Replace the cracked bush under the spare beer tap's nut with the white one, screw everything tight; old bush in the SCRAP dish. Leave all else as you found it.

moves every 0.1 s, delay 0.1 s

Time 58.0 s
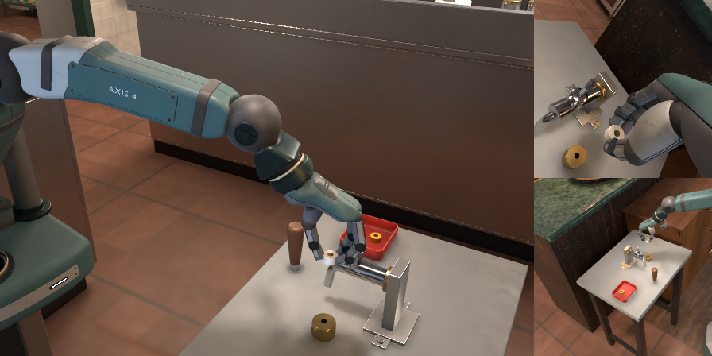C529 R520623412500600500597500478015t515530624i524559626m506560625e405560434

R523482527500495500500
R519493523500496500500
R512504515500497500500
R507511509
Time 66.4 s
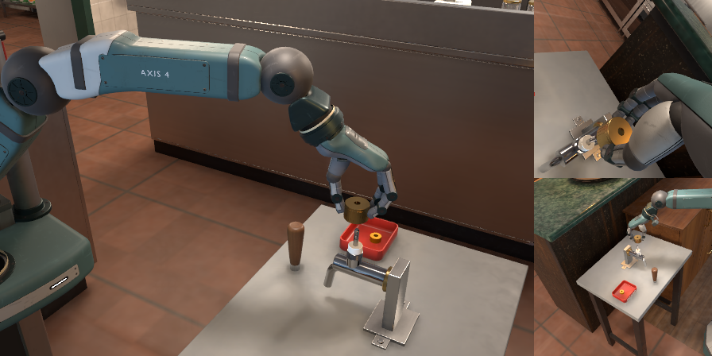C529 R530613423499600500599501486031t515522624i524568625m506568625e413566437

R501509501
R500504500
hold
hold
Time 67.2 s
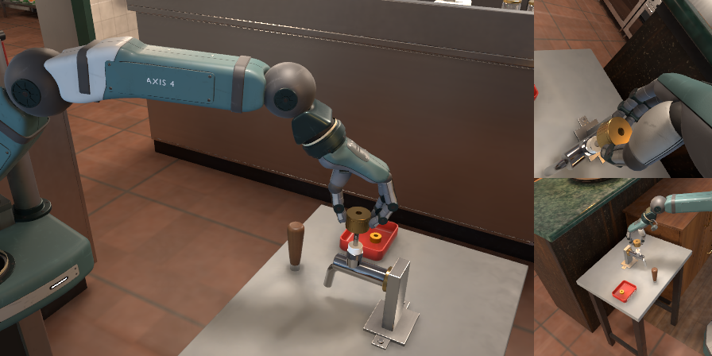C529 R531618424500600500599500486031t515522624i524568625m506568625e414566437

R499513499
R499510499
R500508500
R500506500
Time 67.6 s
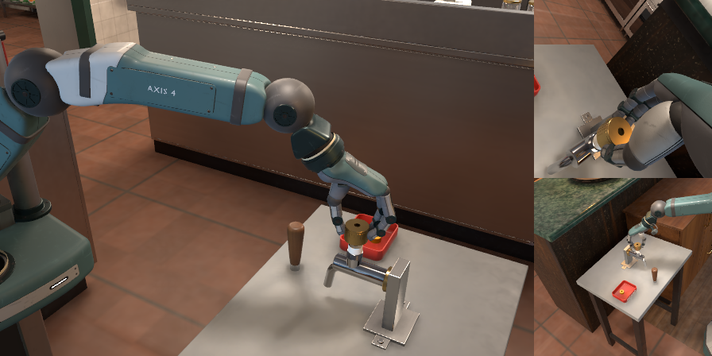C529 R531624424500600500599500486031t515522624i524568625m506568625e414566437

R500506500
R500507500
R500510500
R499511500
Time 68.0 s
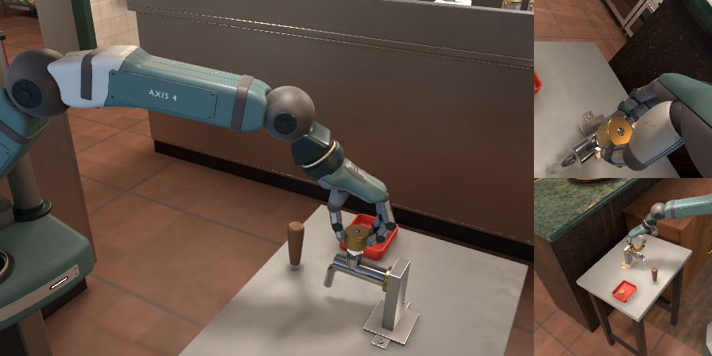C529 R531626424500600500599500486031t515522624i524568625m506568625e415566437

R499511500
R500508500501501500500
R500504499504506499500
R499501498508512498500
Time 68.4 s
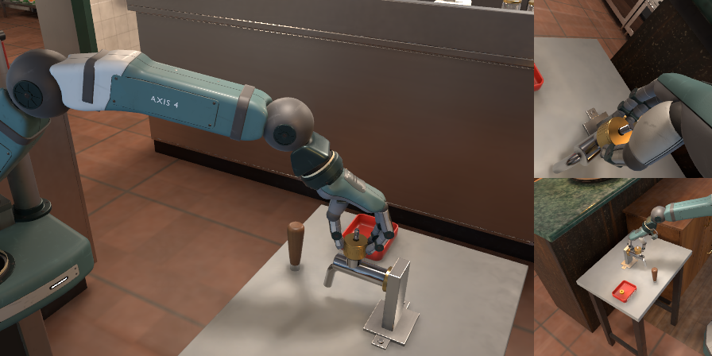C529 R531631424500600501599500484031t515522624i524568625m506568625e415567437

R499500497510515497500
R499500497511515497500
R498500498511515496500
R498500498511515496500
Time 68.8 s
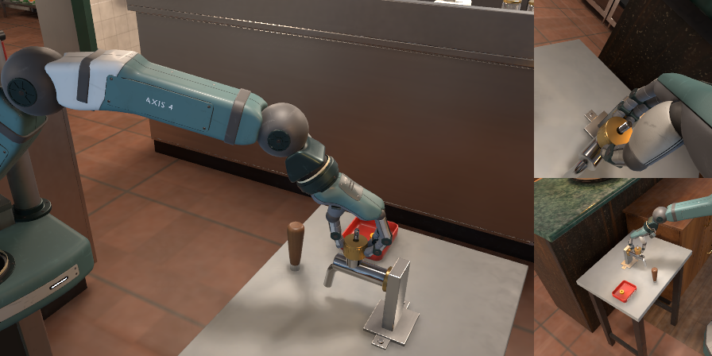C529 R531631424505599514594500465031t515522624i524568625m507567625e413566436

R498501498511515495500
R498501498511515494500
R498501498511514493500
R498501498510513494500
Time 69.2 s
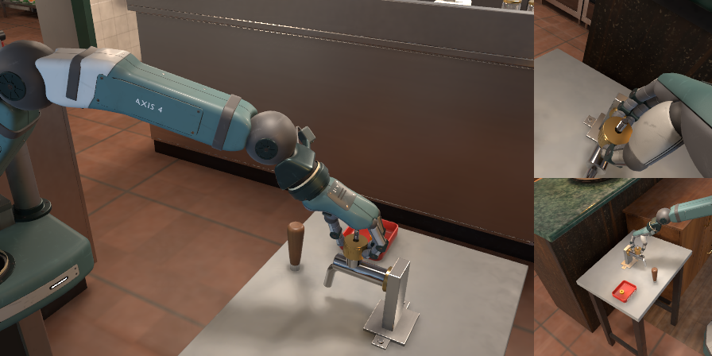C529 R531631423518595527584500446031t515522624i524569625m507567625e410563436

R498500499507508496500
hold
hold
R500500500499499500500t501509498i499496499m500495499
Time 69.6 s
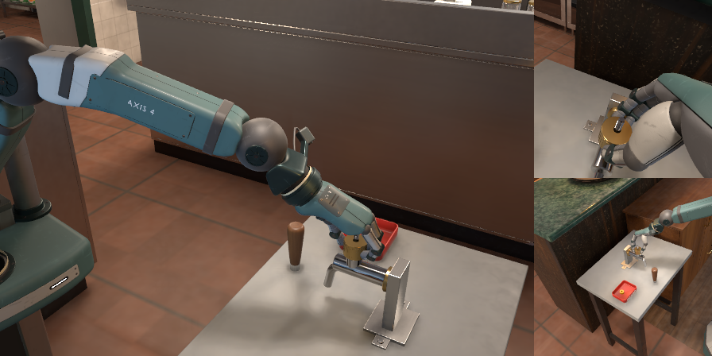C529 R530631423525591532578500438031t515522624i524569625m507568625e408562436

R500500500499498501500t500503500i500499500m500498500
Rt500499500i500501500m500501500
Rt500497500i500503500m500503500
R500500501500500500500t500496500i500505500m500505500
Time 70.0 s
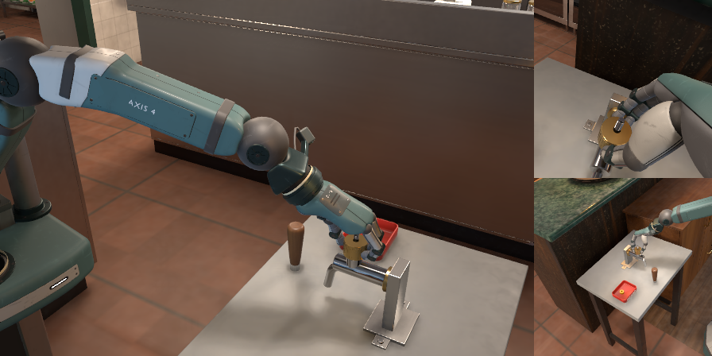C529 R530631423524592531579500439034t515520624i524570626m507568625e408562436

Rt500483500i500517500m500519500
Rt500476500i500526500m500527500
R500500500t500481500
R501500500497496502500i500511499
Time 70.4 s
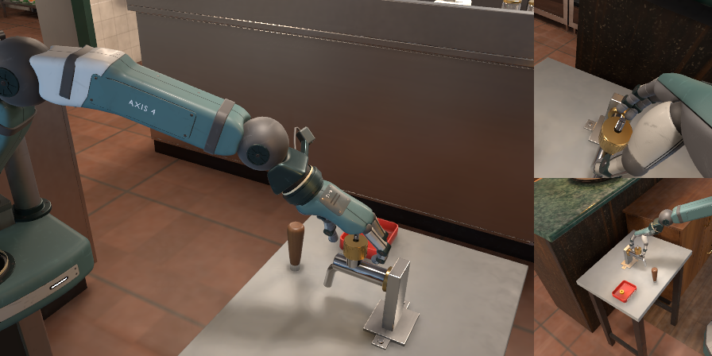C529 R530631423524592531579500439075t515502625i524592626m507591625e408562436

R502499501490488506500
R503497503485480509500
R503497504483476509500
R502498504483476507500
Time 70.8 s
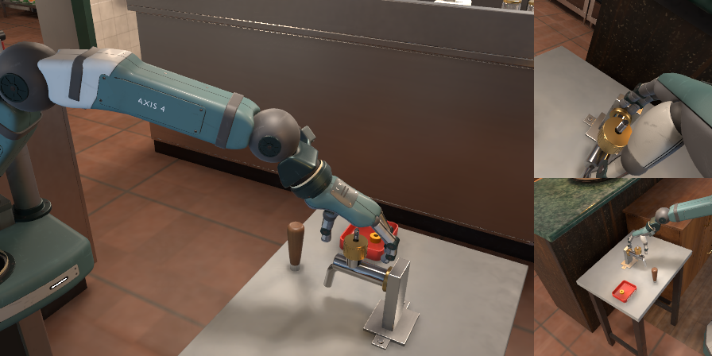C529 R531630424510597521590500456087t515496624i524597625m507597625e411564436

R502498504483475505500
R497498504486480503500
R487498504492489502500
R480499503
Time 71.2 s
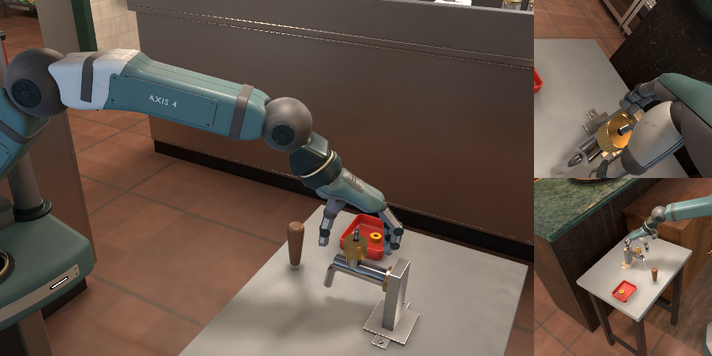C529 R530630424500600501599500485087t515496624i524597625m507597625e414566437

R482499502
R487500497500501500500
R489500488500502500500
R487500482500503500500
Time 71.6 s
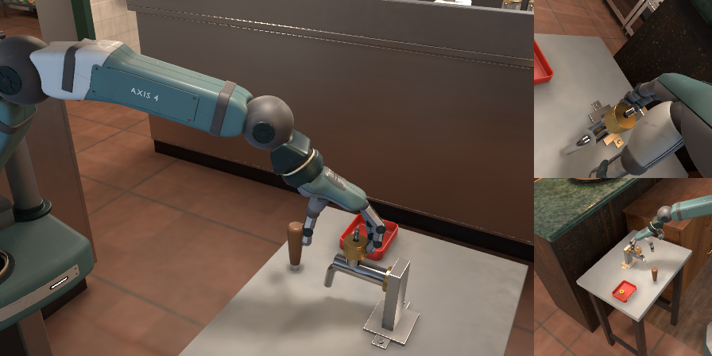C529 R523630424500600500599500485088t515496624i524599625m507598625e408562438

R483500484500503500500i499496501
R480499492i499493502
R479499503i499491502
R482500514500499500500i501490502
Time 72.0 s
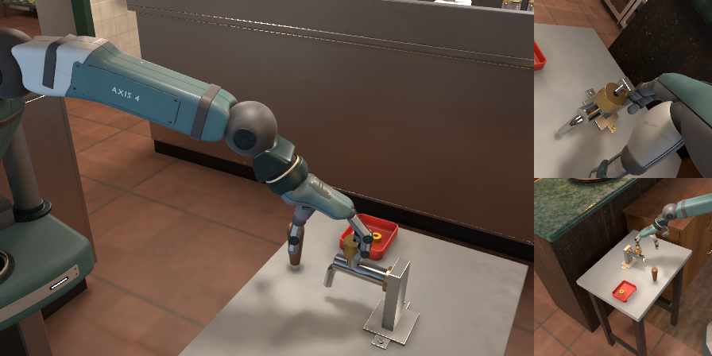C529 R517630419500600500598500482089t515496624i522602624m507598625e403559437

R487500523500497501500i502492502
R496501528500495501500i503496501
R506501529500494501500i503500500
R513502525500495500500i501503499
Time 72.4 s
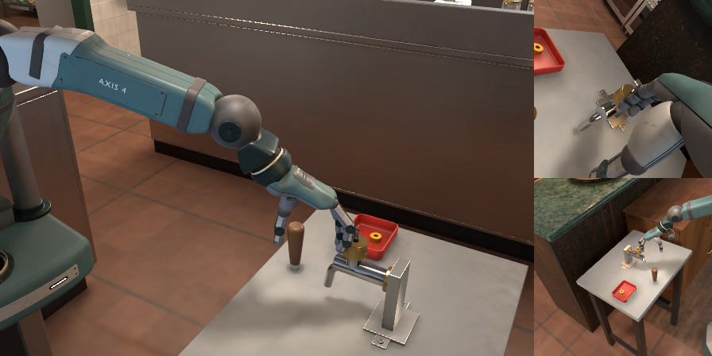C529 R513629426500600500599500485082t515496624i523593626m505593625e398556439

R520503520500496500500i501504499m502508500
R524503511m502514501
R523503499500500501500i500502500m501516501
R518503487500502501500m499515500
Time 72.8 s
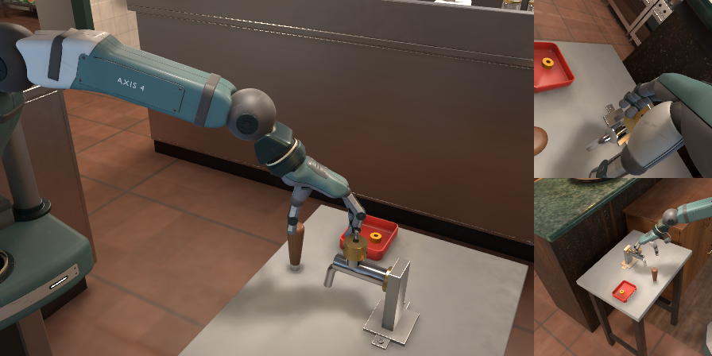C529 R520629433501600500600499490084t515496624i524596625m509593626e403558440

R511501478500504501500m498508499
R503500474500505500500m498503499
R496500475500505500500m498498500
R489500478500504500500m499494500
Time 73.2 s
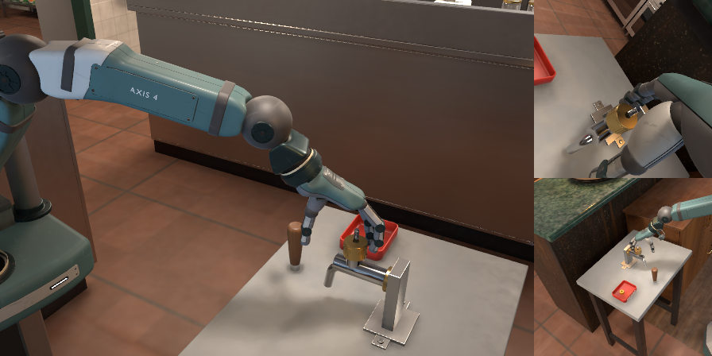C529 R523630424500600500599500485091t515496624i525599625m507604625e408562438

R483500484500503500500m500494501
R480500493i498493501m500496500
R479500503i499492501
R482500513500498500500i501491502m500499500
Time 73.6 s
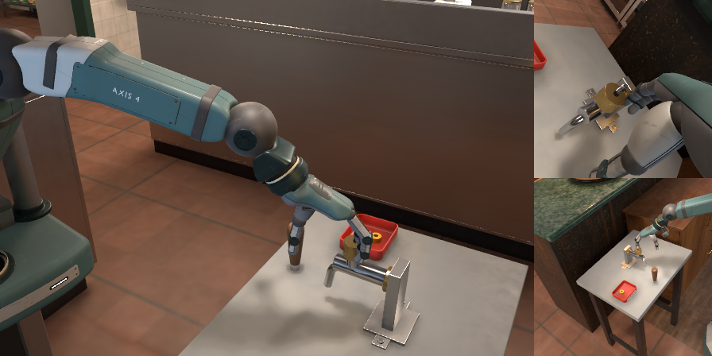C529 R517630419500600500598500481088t515496624i522601624m506598625e404559437

R487500522500496500500
R495500528500495500500
R505501530500494501500
R512501525500495501500i502502500
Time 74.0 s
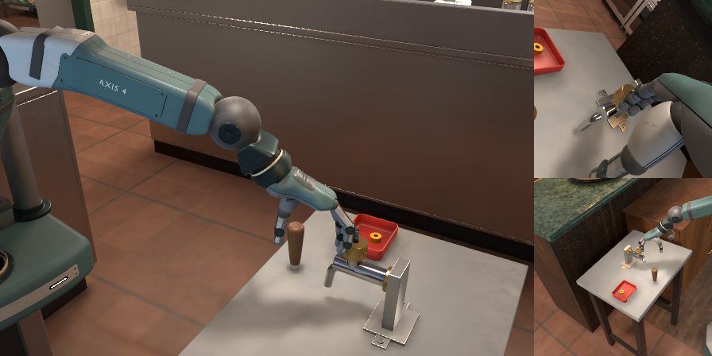C529 R513630426501600500599499485082t515496624i523593626m504594625e398556439

R520502520500496501500i501504499m502507500
R524504512m503514500
R524504499m502519500
R519504488500501501500m500519499
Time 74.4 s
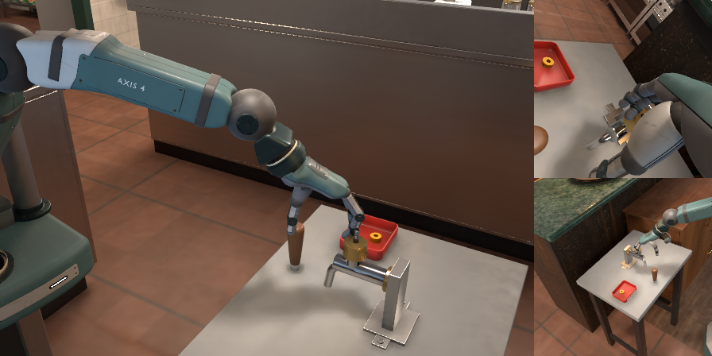C529 R519629433500600500599500490082t515496624i524597625m508590625e403558440

R511502478500504500500m499512499
R506500478500504500500m498504499
R507499487m499495500
R508501495500501500500i499500500m499493501
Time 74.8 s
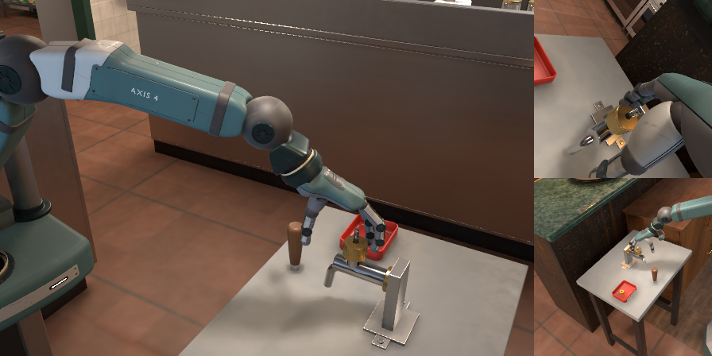C529 R524630425500600500599500486091t515496624i525598625m507605624e408562438

R505500499m499494501
hold
Rm500498500
Rm500499500
R498500500
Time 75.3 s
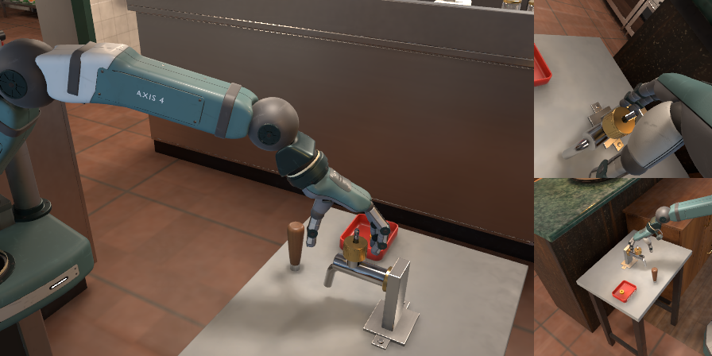C529 R526630425500600500599500486087t515496624i524597625m506598625e410563438

R494500501
R491500497
R489500488500502500500
R487500482500503500500
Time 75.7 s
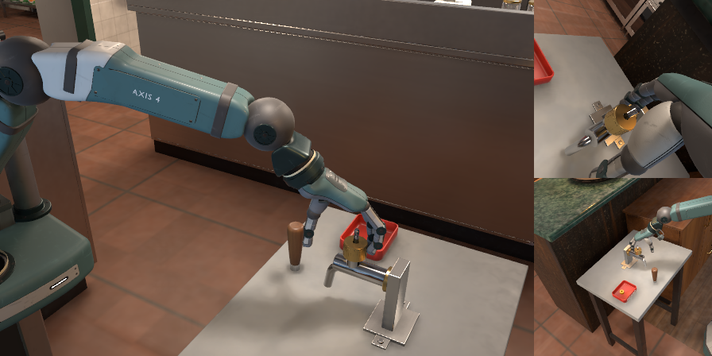C529 R524630425500600500599500486087t515496624i524598625m506598625e408562438

R483500484500503500500
R480500493i499493502
R479500504i500492502
R482500514500498501500i501491502
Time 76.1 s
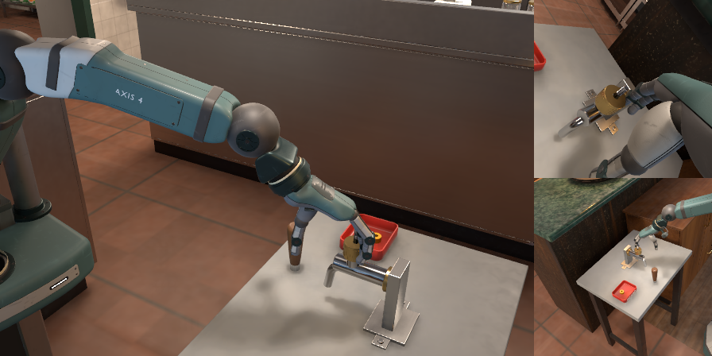C529 R518630419501600500598499482089t515496624i523603624m506598625e404559437

R488500523500496501500i502492502
R496501529500495501500i505495501
R506502530500494501500i504500500
R513502525500495501500i502503499
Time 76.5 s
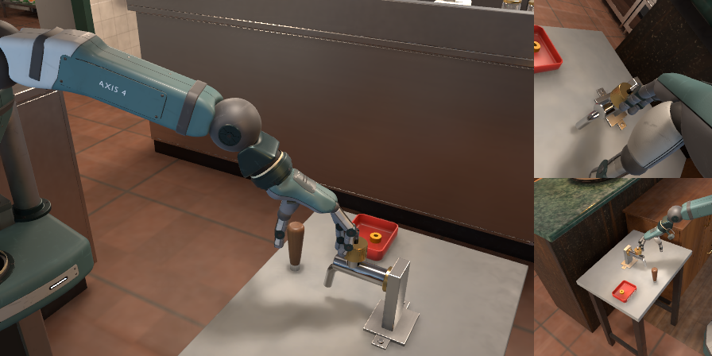C529 R513630425500600500599500485083t515496624i523592626m504596625e399556439

R521503520500496501500i500504499m502508500
R524504512i500504499m503514500
R524505499m502520500
R520504491500501501500m501521500
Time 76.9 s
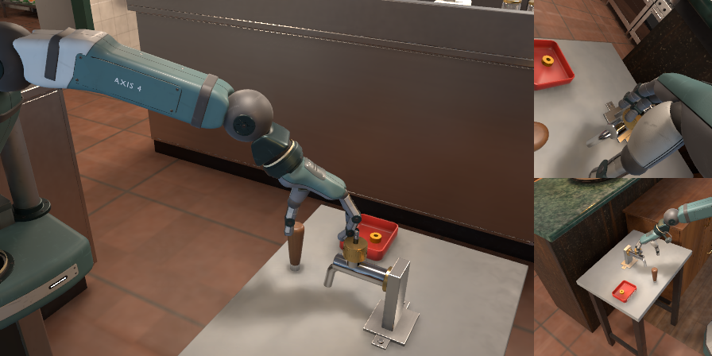C529 R518630433500600500599500490079t515496624i524596625m507584625e403558440

R516504490m499518499
R512502489501502500500m498511498
R506499485500503500500m498497500
R503499484500503500500m498492501
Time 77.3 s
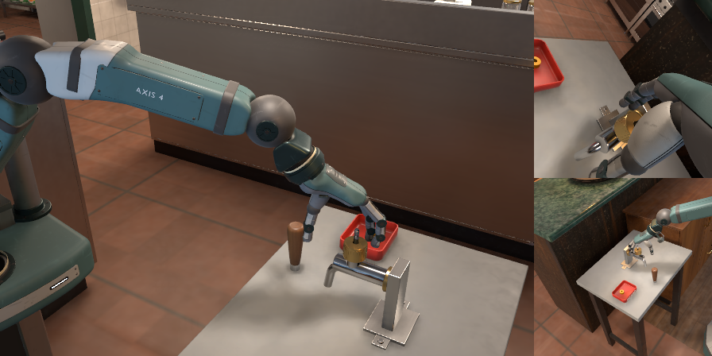C529 R525631429500600500599500488091t515496624i524597625m508607624e409562439

Rm499491501
hold
hold
R500500499
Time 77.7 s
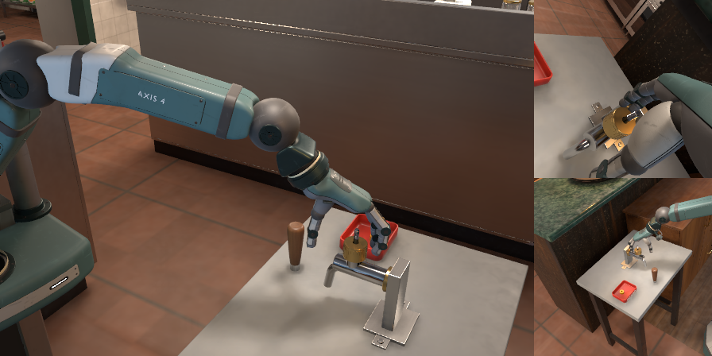C529 R526631425500600500599500486087t515496624i524597625m506598625e410563438

R502500500496495500500t500510500i499488500m500489500
R505501501488483500500t500512500i499487500m500487500
R507502503481474499500t500511500i500487500m500488500
R507502504478471498500t500510500i500487500m500488500
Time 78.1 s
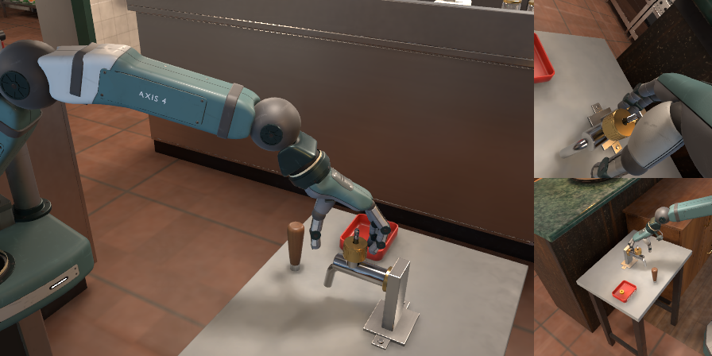C529 R527631425500600493600500495070t515504625i524588625m506589625e411564438

R506502504477471495500t500510500i500488500m500488500
R505502503476472493500t500510500i500488500m500488500
R503502502480478493500t500509500i500488500m500488500
R502501501489488495500t500510500i500490500m500489500
